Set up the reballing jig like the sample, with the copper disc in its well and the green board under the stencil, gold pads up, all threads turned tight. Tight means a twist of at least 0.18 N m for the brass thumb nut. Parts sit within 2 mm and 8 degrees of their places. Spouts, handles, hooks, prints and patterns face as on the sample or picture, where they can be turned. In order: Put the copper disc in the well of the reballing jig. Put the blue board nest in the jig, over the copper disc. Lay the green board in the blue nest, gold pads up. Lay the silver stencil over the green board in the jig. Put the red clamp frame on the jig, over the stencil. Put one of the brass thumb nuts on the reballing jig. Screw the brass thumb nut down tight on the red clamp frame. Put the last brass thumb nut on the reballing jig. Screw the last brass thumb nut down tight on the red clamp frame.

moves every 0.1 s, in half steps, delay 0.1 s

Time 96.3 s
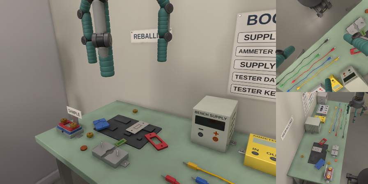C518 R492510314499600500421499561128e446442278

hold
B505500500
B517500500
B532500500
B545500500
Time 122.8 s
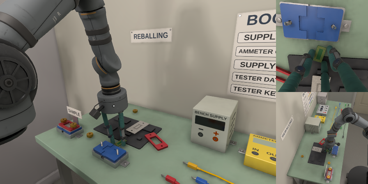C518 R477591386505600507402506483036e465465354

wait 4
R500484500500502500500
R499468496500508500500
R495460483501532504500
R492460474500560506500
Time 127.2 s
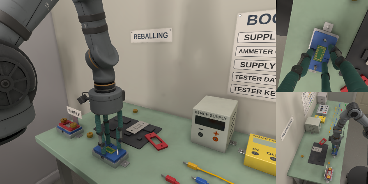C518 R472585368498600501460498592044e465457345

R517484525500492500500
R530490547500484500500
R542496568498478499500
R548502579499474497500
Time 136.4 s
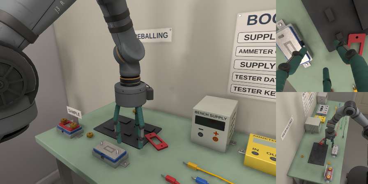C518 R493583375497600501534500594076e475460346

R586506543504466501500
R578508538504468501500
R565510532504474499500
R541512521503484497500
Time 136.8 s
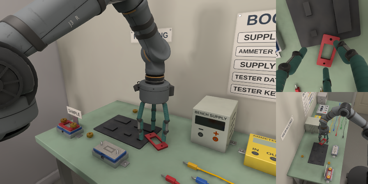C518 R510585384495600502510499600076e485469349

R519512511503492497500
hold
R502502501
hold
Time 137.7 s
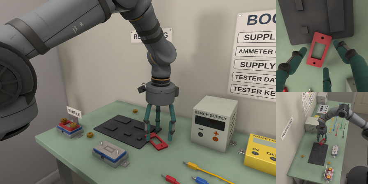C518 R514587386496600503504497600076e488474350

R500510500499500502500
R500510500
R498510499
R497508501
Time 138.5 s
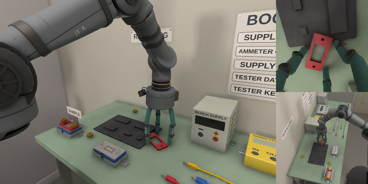C518 R514591386495600503504497600076e489477351

hold
R500500500500500500485
hold
hold
hold
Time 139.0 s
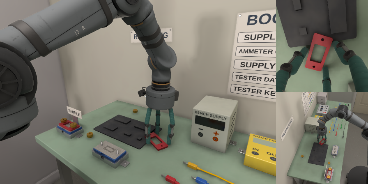C518 R514591386495600503504497600068e489477351

hold
hold
hold
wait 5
R498492499
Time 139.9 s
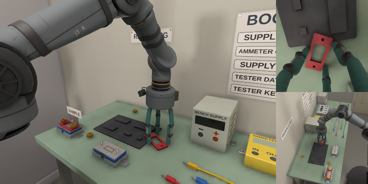C518 R514591386495600503504497600065e489477351

R492482497500498500500
R474474491501492498500
R454470481499486497500
R433470472498480499500
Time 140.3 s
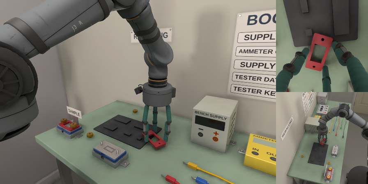C518 R510587385496600503500497600065e487473350

R420472469498476499500
R416474468496476499500
R415474465496476499500
R415476465498476499500
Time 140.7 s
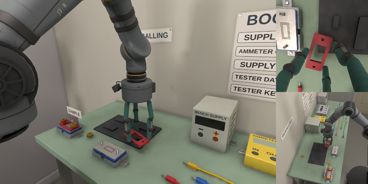C518 R493581378498600502482498598065e476461346

R417480466498476499500
R425488471496478499500
R440496477496482501500
R462506487497488501500e483498494
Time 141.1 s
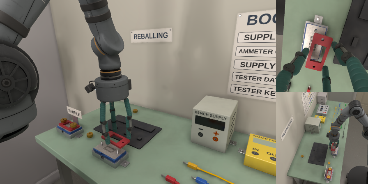C518 R476577371500600500466500594065e465453342

R481514493
R495510496
hold
hold
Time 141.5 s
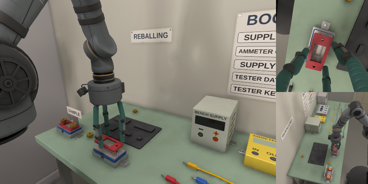C518 R472579369500600500462500593065e463453342

hold
R500500500
R500504500
R500508500
R500510500
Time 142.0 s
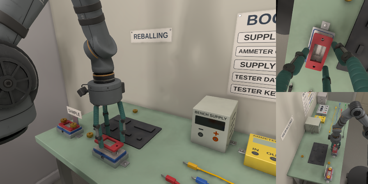C518 R472579369500600500462500593065e463453342

R500510500
R500510500
R500510500
R500510500
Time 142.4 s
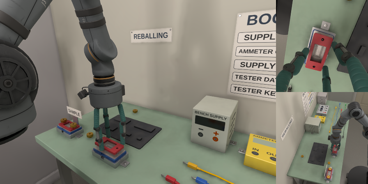C518 R473581370500600500462500593065e463455344

R500512500
R500512500
R500510500
R500508500
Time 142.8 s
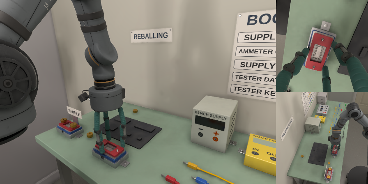C518 R473584370500600500462500593065e464456346

R500508500
hold
R500500500
hold
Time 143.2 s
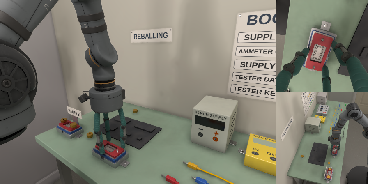C518 R473585369500600500462500593065e464457346

hold
hold
hold
hold
R500500500500500500510
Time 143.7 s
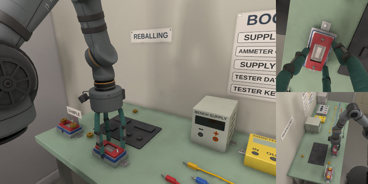C518 R473585369500600500462500593065e464457346

R500500500500500500508
hold
hold
hold
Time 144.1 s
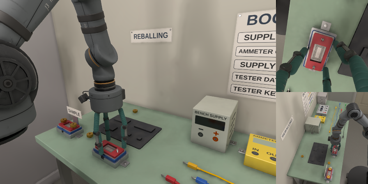C518 R473585369500600500462500593073e464457346

hold
R499490502500496500500
R496478505500490500465
R487474512500468500500
R477478524500442500500
R470484532500422500500
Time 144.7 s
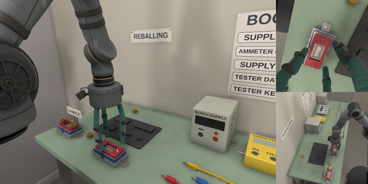C518 R471581371500600500452500588066e462455345

R466490537500410500500
R463494538500406500500
R463496538500406500500
R463498538500406500500
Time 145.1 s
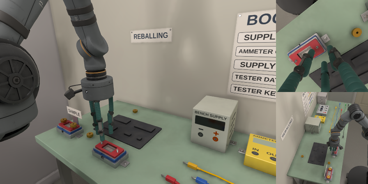C518 R464578378500600500408500540038e457454348

R463500538500406500500
R463500538500406500500
R463500538500404500500
R464504536500404500500
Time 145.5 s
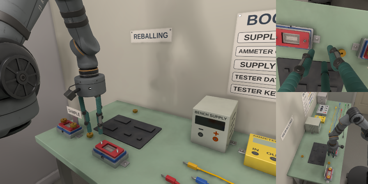C518 R456578387500600500405500470038e452455353

R463510538500406500500
R466518535500412500500
R472524532500422500500
R480528520500448500500
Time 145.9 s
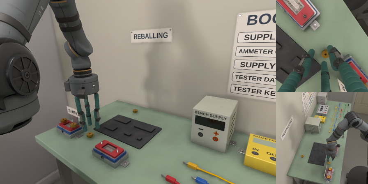C518 R448580395500600499447500415038e447459359

R490528509500476500500
R497518503502492501500
hold
hold
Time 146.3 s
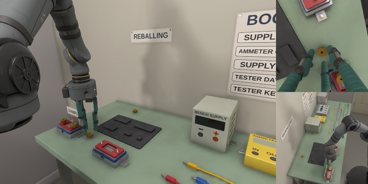C518 R445586398500600499470500404038e445463364

hold
hold
R502504501
R502508501
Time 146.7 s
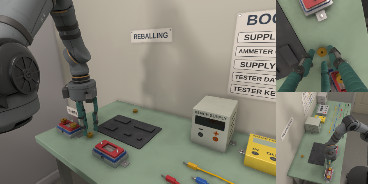C518 R445586397500600500470500405038e445463364

R500510500
R500510500
R500510500
R500510500
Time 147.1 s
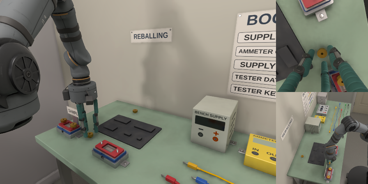C518 R445588397500600500470500405038e445464365

R500510500
R500510500
R500510500
R500510500
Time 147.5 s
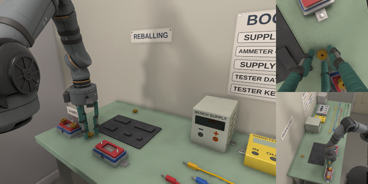C518 R445590398500600500470500405038e445466366

hold
hold
hold
R501500498500502500483
hold
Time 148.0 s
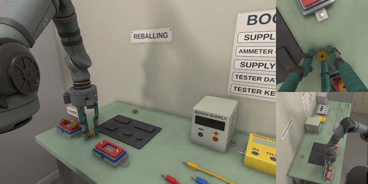C518 R445591397500600500470500405038e445466367

R500500500500500500500
hold
hold
hold
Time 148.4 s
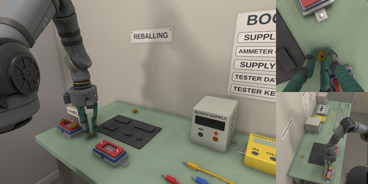C518 R445591397500600500469500405024e445466367

hold
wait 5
R501490498
R505480493500496500500
R516470478500486500500
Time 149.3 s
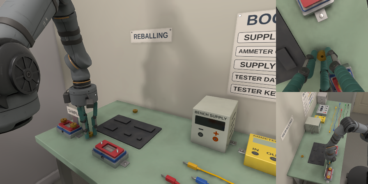C518 R445590397500600500470500405024e445466366

R529466461500476500500
R537464449500470500500
R541466445498466499500
R542470443498466499500
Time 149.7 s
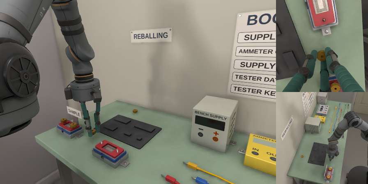C518 R452582388500600500488500401024e449459358

R541474445498466499500
R538480446499466502500
R534488451499470502500
R524500468498480499500
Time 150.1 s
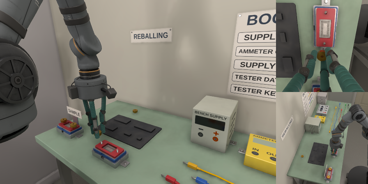C518 R461577376499600500514501401024e455453346

R512510485498490499500
R503510497
hold
R500500500
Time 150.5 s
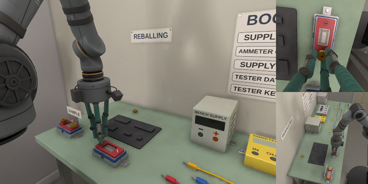C518 R463578373499600500521500402024e457453344

hold
hold
R500504500
R500506500
R500508500
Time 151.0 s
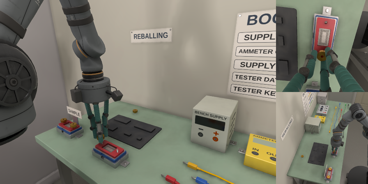C518 R463579373500600500521500402024e457454344

R500510500
R500510500
R500508500
R500508500
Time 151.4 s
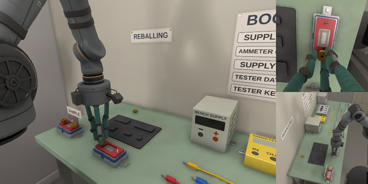C518 R463581373500600500521500402024e458455345

R500508500
R500500500
hold
hold
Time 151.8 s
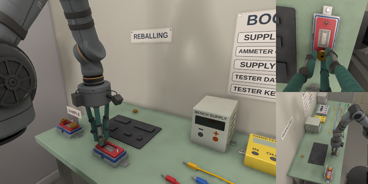C518 R463581373500600500521500402024e458455346

hold
hold
hold
R498500499500544500497
R498500499500586500500
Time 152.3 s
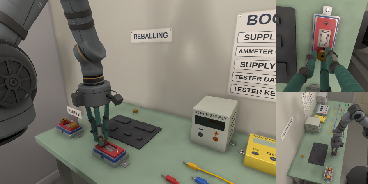C518 R463581373500600500517500401024e458455346

R500500500500600500500
R500500500500600500500
R500500500500602500500
R500500500502602501500
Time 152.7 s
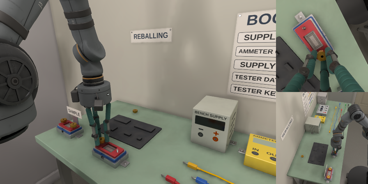C518 R463582373500600500445500417024e458455347

R500500500502600501500
R499500502499600502500
R499500502499602502500
R499500502500602500500
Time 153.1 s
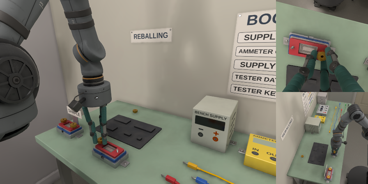C518 R463582373500600500402500479024e458454348

R499500502502602501500
R500500500502602501500
R500500500500600500500
R500500500499600502500
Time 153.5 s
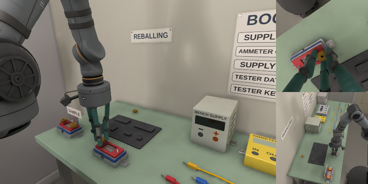C518 R463582373500600500415500553024e457454349

R500498500501602503500
R500498500500602500500e499500497
R500498500500602500500
R502498501500602500500
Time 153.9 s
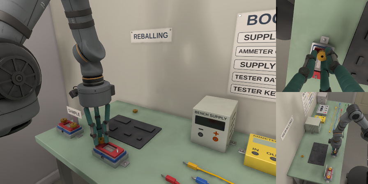C518 R463582373500600500476500597024e457453350

R502498501500602500500
R500498500500602500500
R500498500500600500500
R500498500500600500500
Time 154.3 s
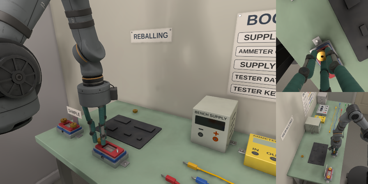C518 R463582373500600500551500586024e457453351

R500498500502602501500
R501498498501602503500
R501498498499602502500
R501498498498594499500
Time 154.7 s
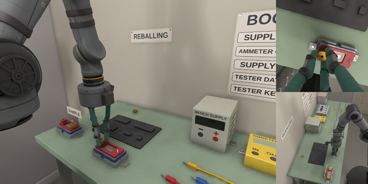C518 R463582373499600501596501526024e457452352

R501498498500558500500
R501498498500520500500
hold
hold
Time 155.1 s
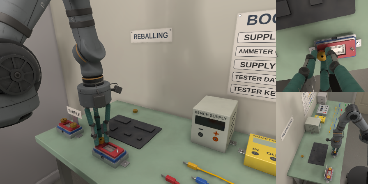C518 R463582373500600501600500491024e456452354

R501498498498454499510
R501498498498408499500
R501500498500390500500
R498500499500390500500
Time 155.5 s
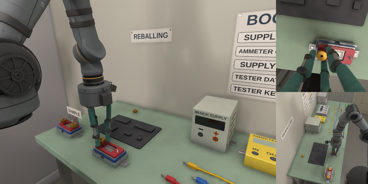C518 R463581373500600500594500534034e457452353

R499500502500392500500
R499500502500390500500
R500500500500390500500
R501500498500392500500
